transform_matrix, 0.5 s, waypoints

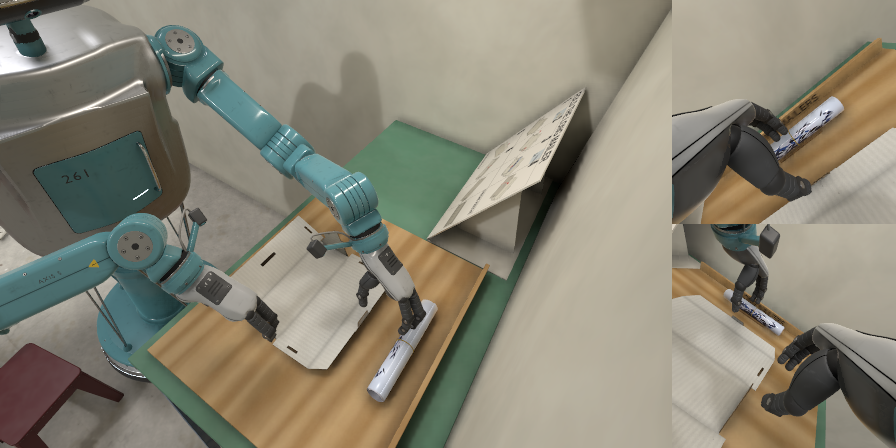R 596 50 99, 8 23 -97, 96 24 14, 48, tips 15 15 124, 21 78 125, 4 78 125. L 726 232 73, 7 -10 -99, -98 -16 -5, 70, tips 15 -4 124, 21 -89 125, 4 -89 125. Camera 897 -84 673, -47 49 -73, 69 72 4
right matrix: -0.269 0.960 0.082 0.596 0.941 0.243 0.235 0.050 0.206 0.140 -0.969 0.099; gripper: 0.048; thumb: 0.015 0.015 0.124; index: 0.021 0.078 0.125; middle: 0.004 0.078 0.125
left matrix: 0.158 -0.985 0.070 0.726 -0.981 -0.165 -0.102 0.232 0.112 -0.053 -0.992 0.073; gripper: 0.070; thumb: 0.015 -0.004 0.124; index: 0.021 -0.089 0.125; middle: 0.004 -0.089 0.125

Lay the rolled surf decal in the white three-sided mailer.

right matrix: -0.306 0.945 0.111 0.574 0.935 0.277 0.220 0.004 0.177 0.171 -0.969 0.092; index: 0.021 0.077 0.125; middle: 0.004 0.079 0.125
left matrix: 0.181 -0.976 0.124 0.775 -0.976 -0.193 -0.100 0.251 0.122 -0.103 -0.987 0.073; thumb: 0.015 -0.005 0.124
